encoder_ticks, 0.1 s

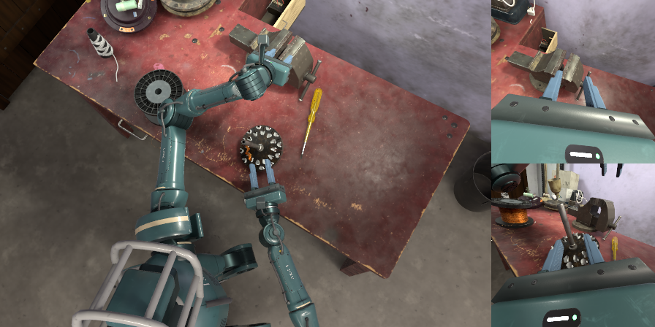R joints 75 -10 -89 90 4 -14 -131, 326 351 103, 7 100 -3, 93 -5 38, 40. L joints 97 79 -58 97 46 -100 -131, 451 599 259, 49 63 -60, 78 -62 -2, 41. Torso joints 162. Camera 320 -15 1256, -3 32 -95, 97 -21 -10
2896,1934,1031,3068,2092,1890,553,40,3148,2952,1387,3154,2572,908,553,41,162

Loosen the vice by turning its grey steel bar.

2951,2010,1040,3156,2142,1877,559,40,3190,2956,1339,3153,2580,914,558,41,162
